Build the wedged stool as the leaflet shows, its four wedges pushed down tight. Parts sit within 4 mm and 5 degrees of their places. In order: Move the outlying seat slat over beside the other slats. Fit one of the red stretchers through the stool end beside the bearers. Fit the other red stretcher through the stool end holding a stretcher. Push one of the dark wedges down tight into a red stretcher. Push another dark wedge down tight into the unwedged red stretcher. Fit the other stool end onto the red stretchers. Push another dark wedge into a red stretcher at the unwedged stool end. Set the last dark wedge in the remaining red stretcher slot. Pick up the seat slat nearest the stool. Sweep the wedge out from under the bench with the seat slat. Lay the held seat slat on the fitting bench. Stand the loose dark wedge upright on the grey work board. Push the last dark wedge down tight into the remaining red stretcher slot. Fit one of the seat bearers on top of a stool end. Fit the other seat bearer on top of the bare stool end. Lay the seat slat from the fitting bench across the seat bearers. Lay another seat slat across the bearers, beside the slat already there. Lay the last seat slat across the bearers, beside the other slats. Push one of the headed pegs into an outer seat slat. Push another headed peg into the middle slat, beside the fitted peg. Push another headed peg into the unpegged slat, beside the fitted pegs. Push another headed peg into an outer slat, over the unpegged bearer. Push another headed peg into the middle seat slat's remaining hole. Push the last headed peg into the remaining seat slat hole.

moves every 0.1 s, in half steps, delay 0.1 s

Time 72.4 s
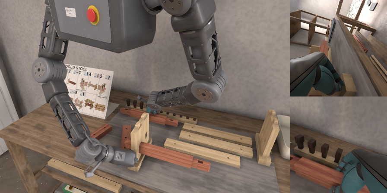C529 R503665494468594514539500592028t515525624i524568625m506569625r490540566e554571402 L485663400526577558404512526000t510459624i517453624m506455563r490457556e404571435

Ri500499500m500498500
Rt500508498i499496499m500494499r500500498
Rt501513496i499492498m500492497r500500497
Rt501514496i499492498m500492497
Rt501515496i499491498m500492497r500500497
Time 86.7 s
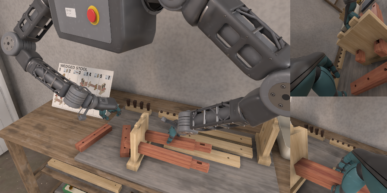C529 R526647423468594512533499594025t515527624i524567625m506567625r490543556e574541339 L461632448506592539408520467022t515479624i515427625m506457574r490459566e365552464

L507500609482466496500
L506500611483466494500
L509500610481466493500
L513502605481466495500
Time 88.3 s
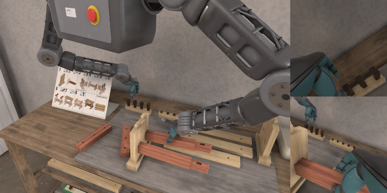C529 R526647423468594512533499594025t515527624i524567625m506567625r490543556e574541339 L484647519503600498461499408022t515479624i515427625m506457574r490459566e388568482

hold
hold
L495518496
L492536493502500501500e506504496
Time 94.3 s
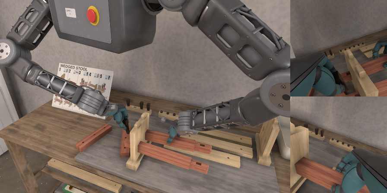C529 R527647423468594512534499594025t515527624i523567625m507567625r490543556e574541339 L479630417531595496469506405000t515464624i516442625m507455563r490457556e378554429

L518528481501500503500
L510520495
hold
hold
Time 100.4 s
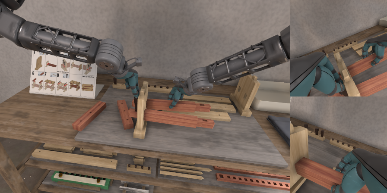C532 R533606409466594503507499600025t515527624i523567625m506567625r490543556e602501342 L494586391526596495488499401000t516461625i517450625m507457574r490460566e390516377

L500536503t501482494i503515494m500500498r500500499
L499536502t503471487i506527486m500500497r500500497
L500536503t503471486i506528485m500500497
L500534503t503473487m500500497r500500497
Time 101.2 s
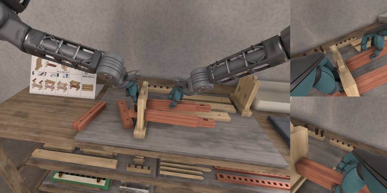C532 R533606409466594503507499600025t515527624i523567625m506567625r490543556e602501342 L494595390526597495487498401000t515458624i517450625m507456568r490460560e393519378

L500522503m500500497
L499522504m500500497r500499498
L499524504r500499498
L499524504m500499498
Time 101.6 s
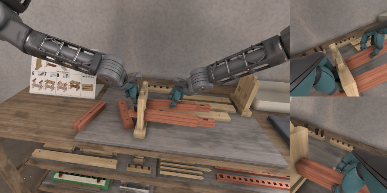C532 R533606409466594503507499600025t515527624i523567625m506567625r490543556e602501342 L494596390526596495487498401000t515458624i517450625m507456564r490459557e393519379

L499524504r500499499
Lm500499499r500498499
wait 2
L492500504
L486476509t503473488
L480458528t502484493i503516492m500500502r500501502
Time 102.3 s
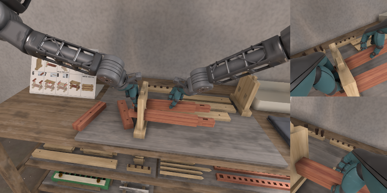C532 R533606409466594503507499600025t515527624i523567625m506567625r490543556e602501342 L493596391525597495487498401000t514458624i517450625m507455563r490456555e391518379

L478456551t502504499i500494499m500502507r500501505
L480480579t501518500i498479500m500501507r500503508e470502535
L484506597500500503500t500520501i497479501m500500506r500501506e481514546
L486520608i498483501m500500502r500501505
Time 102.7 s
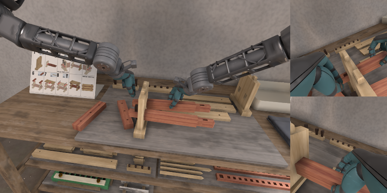C532 R533606409466594503507499600025t515527624i523567625m506567625r490543556e601500342 L489590403525597495487499401004t515467624i516439625m507457569r490459562e385518385

L487522607500500503500m500500502r500501503
L487522607t500502500m500500502
L486520608500500503500
L486520608502500504500m499500502e496522556
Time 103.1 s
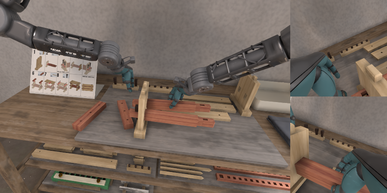C532 R533606409466594503507499600025t515527624i523567625m506567625r490543556e601500342 L486594425523597495487498401021t515479624i515428625m507456572r490460566e384522394

L487520607e499522559
L487522607m500500502e499518559
L485520605500500503500m500500501e502516558
L484522607502500504500e504514560
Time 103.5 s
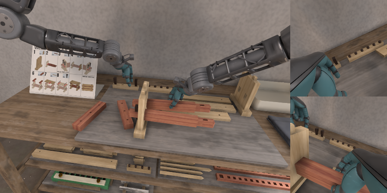C532 R533606409466594503507499600025t515527624i523567625m506567625r490543556e602501342 L482599451521598496487499401022t515479624i515427625m506457574r490460566e384526407

L486522608e506514559
L486522608500498503500e508510560
L488520605500500503500e511510560
L488518595500500503500e512506555
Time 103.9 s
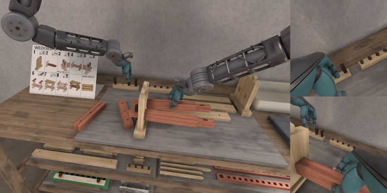C532 R533606409466594503507499600025t515527624i523567625m506567625r490543556e601500342 L480603470519598497487499401022t515479624i515427625m506457574r490460566e385528419

L487516582500500503500e510506547
L490512562e509504536
L495508544502500501500e507502525
L498504520
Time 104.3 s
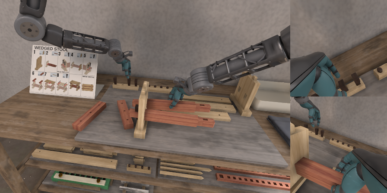C532 R533606410466594503507499600025t515527624i523567625m506567625r490543556e601501342 L477607486518598497487499401022t515479624i515427625m506457574r490460566e387529428

hold
hold
L500500500
hold
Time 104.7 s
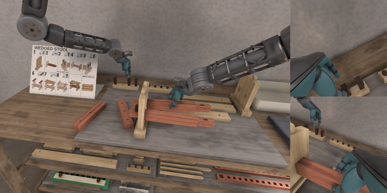C532 R533606410466594503507499600025t515527624i523567625m506567625r490543556e601500342 L477607488517598498487500401022t515479624i515427625m506457574r490460566e387529428

hold
hold
L500518497
L500536497500498503500
L501542498
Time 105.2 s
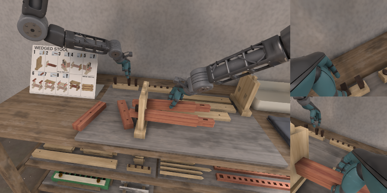C532 R533606410466594503507499600025t515527624i523567625m506567625r490543556e601500342 L477610488517599498488500401022t515479624i515427625m506457574r490460566e389530427

L500536500
L500532500
L500532500t500495500i500505500
L502532501
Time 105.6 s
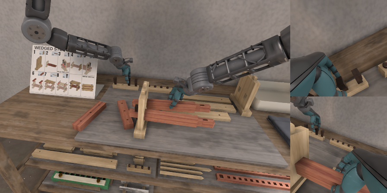C532 R533606409466594503507499600025t515527624i523567625m506567625r490543556e601501342 L477618488516599498488500401020t515478624i515428625m506457574r490460566e392532426

L500528500t500495500i500505500
L500518500t500496500i500506500
Lt500496500
Lt500496500i500506500
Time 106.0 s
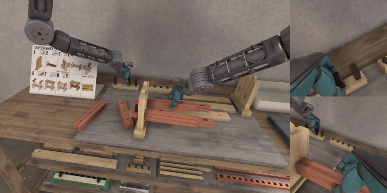C532 R533606409466594503507499600025t515527624i523567625m506567625r490543556e601501342 L477622488516599498488500401011t515472624i515435626m506457574r490460566e394533426

Lt500496500i500506500
Lt500496500i501506500
Lt500496500i501506500
Lt500496500i501506500
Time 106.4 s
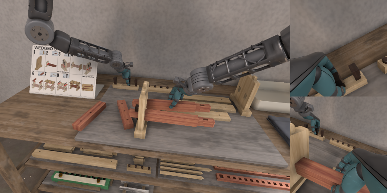C532 R533606410466594503507499600025t515527624i523567625m506567625r490543556e601500342 L477622488516599498488500401003t515467624i516441626m506457574r490460566e394533426

Lt500496500i500501499
Lt500498499i500505498
Lt500493498i501510497m500500499r500500499
Lt501488496i502515495m500500497r500500497
Lt501487495i503516494
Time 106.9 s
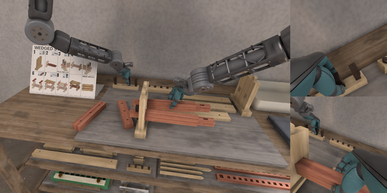C532 R533606410466594503507499600025t515527624i523567625m506567625r490543556e601500342 L477622488516599498488500401001t515466624i516443626m506457574r490460565e394533426

Lm500500497r500500497
Lt501487496m500500497r500500497
Lt501488496m500500497
L501496498m500500497r500500497
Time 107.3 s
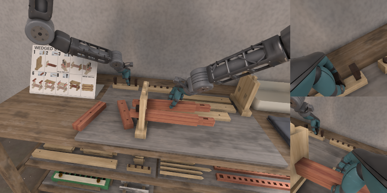C532 R533606410466594503507499600025t515527624i523567625m506567625r490543556e601500342 L477622488516599498488500401000t515464624i517444626m506456570r490460561e394533426

L501488498
L500476497m500500497r500499497
L498470499e483492507
L500468500m500500497r500499498
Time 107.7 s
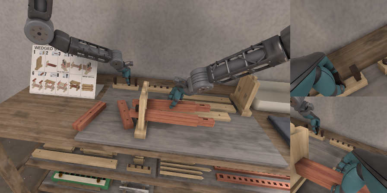C532 R533606410466594503507499600025t515527624i523567625m506567625r490543556e601501342 L477618488516599498488500401000t515464624i517443626m506456566r490459558e393532426

L500464500
L501458498t502488496m500499498r500499499
L498456499
L499458502
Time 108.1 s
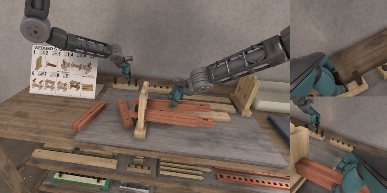C532 R533606409466594503507499600025t515527624i523567625m506567625r490543556e601500342 L477611487516599498488500401000t515465624i517445625m506456564r490458556e389530427

L500474500t502487496m500500499r500499499
L500490500
hold
hold
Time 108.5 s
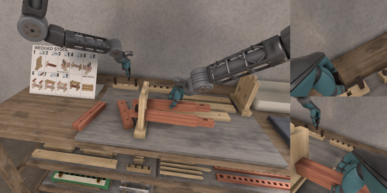C532 R533606409466594503507499600025t515527624i523567625m506567625r490543556e601501342 L477607487516599498488500401000t515465624i517445625m506455563r490457555e388530427

hold
L494492481501500498500
L488482459501500496500t502489497i501511496e471486479
L480472436501500496500t502490497i501510497e457478467
L476466424499500494500t502491497i501509497e453470456
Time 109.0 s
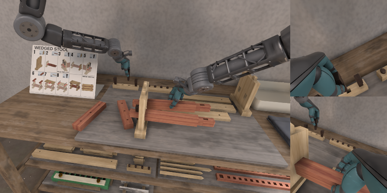C532 R533606409466594503507499600025t515527624i523567625m506567625r490543556e602501342 L475604482518598498488501401000t515465624i516445625m506455563r490457555e383527423

L473462411500500493500e449464448
L472460406500500493500t502491498i501509497e450458446
L479460403500500493500t502492498e457458444
L486462403500500493500i501508498e465460443
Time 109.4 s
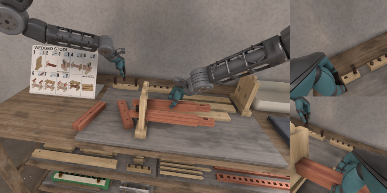C532 R533606409466594503507499600025t515527624i523567625m506567625r490543556e601500342 L470596463523597499488501401001t515466624i516445625m506455563r490457555e373519412

L498468400501500491500e478468442
L511474399501498491500e490474439
L527480401501498491500e507484439
L541488403501500491500i501508497
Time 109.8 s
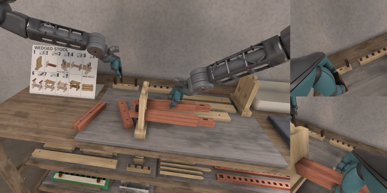C532 R533606409466594503507499600025t515527624i523567625m506567625r490543556e601500342 L471589443528596500489503401001t516466624i516444626m506455563r490457555e370513399

L553494407500500493500
L559498412500500493500
L563500417499500492500
L558502424499500492500
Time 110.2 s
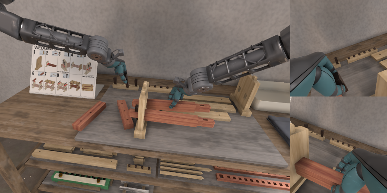C532 R533606409466594503507499600025t515527624i523567625m506567625r490543556e601501342 L482588424534594500490504401001t516466624i516445626m506455563r490457555e379514387

L550504438500500493500e537512473
L540510455
L529520477
L520526490499500502500
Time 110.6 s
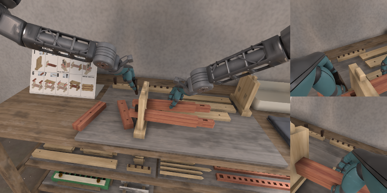C532 R533606409466594503507499600025t515527624i523567625m506567625r490543556e601501342 L493590411537593501490505401001t516466624i516445626m506455563r490457555e386517382

L508520499
Rt502515496i499492498m499493498
L499502502
hold
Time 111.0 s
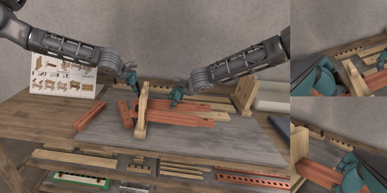C532 R533606409466594503507499600025t515527624i523567625m506567625r490543556e601501342 L494592411537593500490504401001t516466624i516445626m506455563r490457555e388518382

L500500500502500501500t500490497i501509497r500500501
L502500501500500503500t501485495i503514495
L503502500502500504500
L504504501502502504500t502484494i503515494
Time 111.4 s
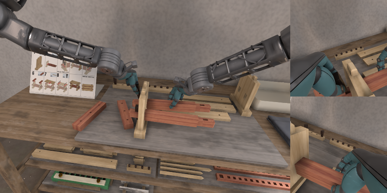C532 R533606409466594503507499600025t515527624i523567625m506567625r490543556e601501342 L494592411535593501490505401000t515465624i517445626m506455563r490457556e389518381

L506504499501502506500
L507502500499500504500
L506502499499500504500
L504502501501500506500
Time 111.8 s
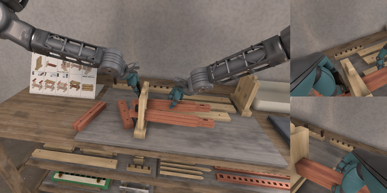C532 R533606409466594503507499600025t515527624i523567625m506567625r490543556e601501342 L495593411532595501489505401000t516465624i518445625m506455563r490457556e391519380

L504504501501500506500
L504504501502500504500
L503502500500500503500
L503500500500500503500
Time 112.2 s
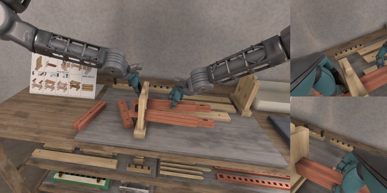C532 R533606409466594503507499600025t515527624i523567625m506567625r490543556e601501342 L496594411529596502489506401000t516465624i518445625m506455563r490457556e393519380

hold
L502504501
L500506503t503485495r500500499
L502506504
